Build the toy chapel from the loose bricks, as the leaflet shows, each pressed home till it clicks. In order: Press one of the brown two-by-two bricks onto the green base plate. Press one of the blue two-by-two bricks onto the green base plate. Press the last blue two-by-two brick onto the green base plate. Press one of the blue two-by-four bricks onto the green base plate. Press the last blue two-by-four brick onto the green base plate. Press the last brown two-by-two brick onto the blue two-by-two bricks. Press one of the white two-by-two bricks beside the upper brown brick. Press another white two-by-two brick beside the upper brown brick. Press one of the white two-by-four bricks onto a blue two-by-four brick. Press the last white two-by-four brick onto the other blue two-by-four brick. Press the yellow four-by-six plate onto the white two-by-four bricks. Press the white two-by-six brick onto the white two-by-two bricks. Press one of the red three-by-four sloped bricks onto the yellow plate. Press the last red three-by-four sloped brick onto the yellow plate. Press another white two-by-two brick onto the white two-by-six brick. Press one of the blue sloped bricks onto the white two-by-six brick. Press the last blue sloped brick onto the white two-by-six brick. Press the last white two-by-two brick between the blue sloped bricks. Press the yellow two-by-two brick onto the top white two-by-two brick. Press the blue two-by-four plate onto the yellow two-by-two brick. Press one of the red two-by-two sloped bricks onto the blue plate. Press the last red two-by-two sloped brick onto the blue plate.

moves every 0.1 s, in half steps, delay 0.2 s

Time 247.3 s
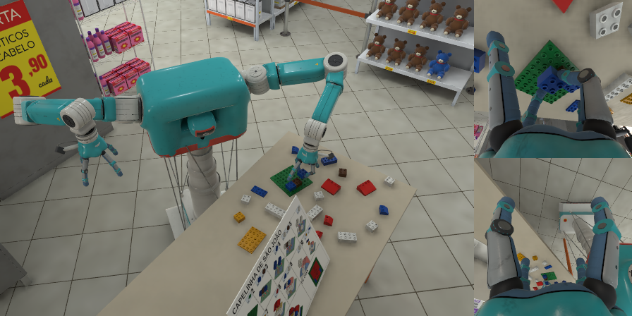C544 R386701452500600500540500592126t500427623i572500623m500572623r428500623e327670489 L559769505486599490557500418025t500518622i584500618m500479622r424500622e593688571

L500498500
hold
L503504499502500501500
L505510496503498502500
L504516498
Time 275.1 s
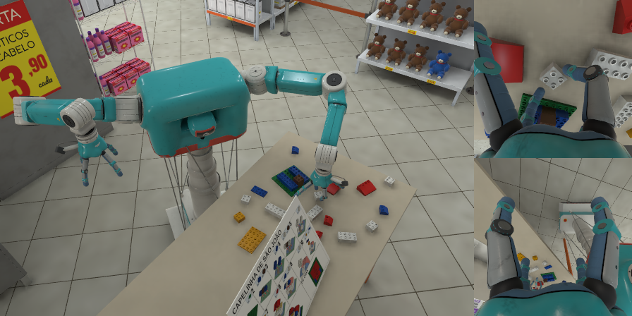C544 R386701452500600500540500592126t500427623i572500623m500572623r428500623e327670489 L573777483500600500518500402043t500528623i596500609m500472623r404500608e589694547

L499500502t500495500m500505500
Lt500495500m500505500
Lt500495500m500505500
L499494502t500499500m500501500
L496480502500498500500t500490495i498500502m500516493r502500502
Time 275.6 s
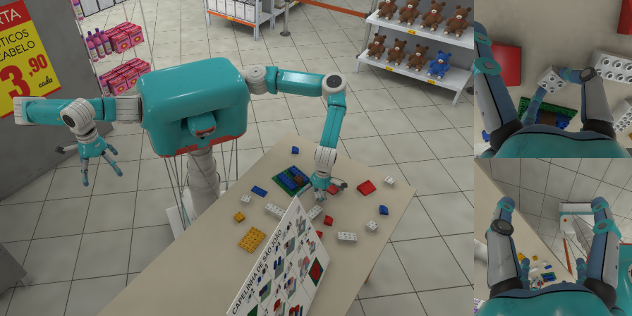C544 R386701452500600500540500592126t500427623i572500623m500572623r428500623e327670489 L573778483500600500518500402030t500521623i596500609m500478623r404500608e589695547

L489460507500494500500t500480488i495500504m500529482r504500504
L463434519499482502500t500474483i495500504m500537473r505500504
L434418535499468502500i495500504r505500504
L411434547500456500500t500475484i495500504r505500504e499454518
L403464552500452500500i495500504r505500504
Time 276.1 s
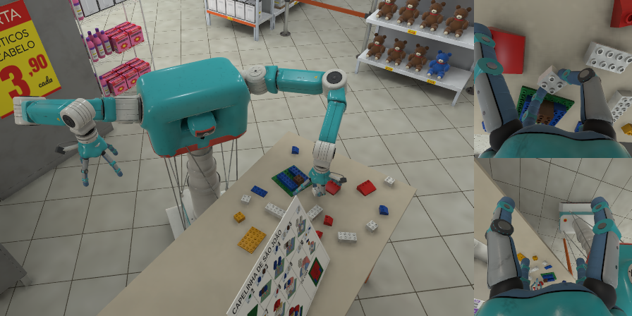C544 R386701452500600500540500592126t500427623i572500623m500572623r428500623e327670489 L569771485500600500524500403025t500518622i592500612m500480623r407500611e589691549

L421488541500462500500i494500504r506500504
L448500527500474500500i494500504r506500504
L475508515i494500504r505500503
L492512505i494500503r505500503
L500508500
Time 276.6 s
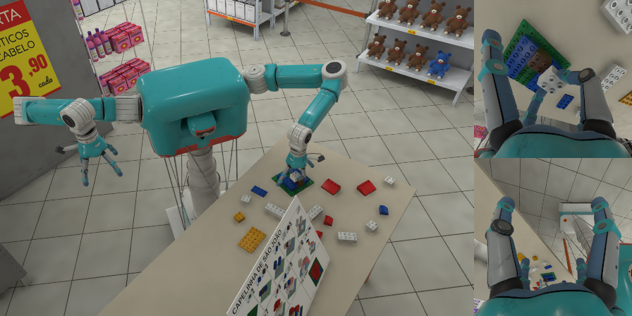C544 R386701452500600500540500592126t500427623i572500623m500572623r428500623e327670489 L549762495501600500556500417025t500518622i585500617m500480623r415500617e588685551

L500502500r504500502
Li496500502
hold
Lr503500501
L501504498502498501500
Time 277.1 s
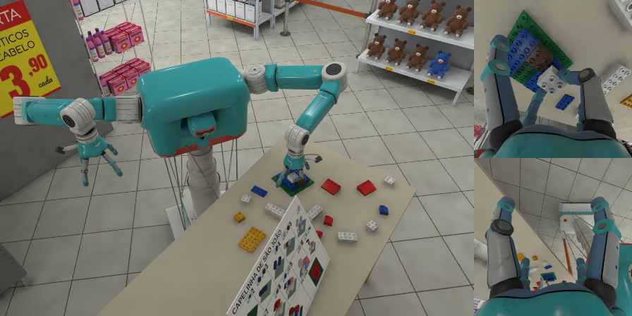C544 R386701452500600500540500592126t500427623i572500623m500572623r428500623e327670489 L548764496500600500557500418025t500518622i579500620m500480623r421500620e588686550

L500512496506498501500
L499516497t500476485r502500501
L498518499
L501518503
L502518504
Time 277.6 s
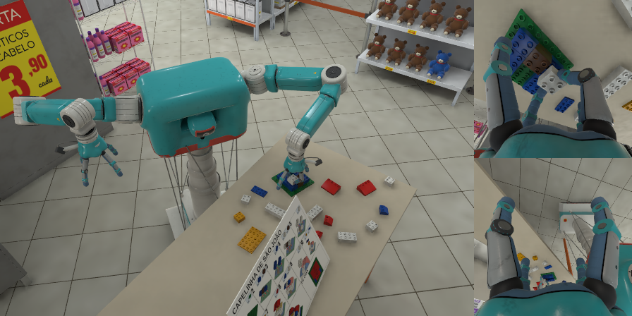C544 R386701452500600500540500592126t500427623i572500623m500572623r428500623e327670489 L548767495500600503557503418025t500518622i576500622m500480623r424500622e588687548

L502514501
L502508501
L499502502
L498500503
L498502503
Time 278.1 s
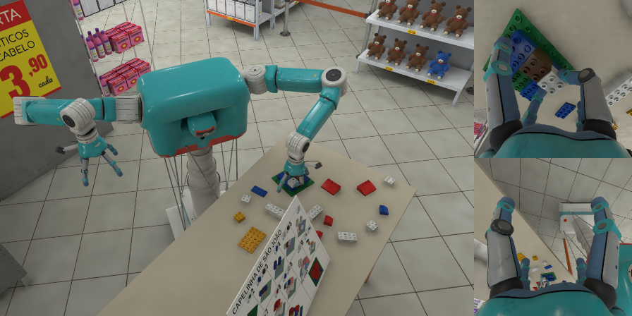C544 R386701452500600500540500592126t500427623i572500623m500572623r428500623e327670489 L548771495500600503557503418025t500518622i576500622m500480623r425500622e588689547

L501506503
L501510503
L500516504
L501520505
L501518505
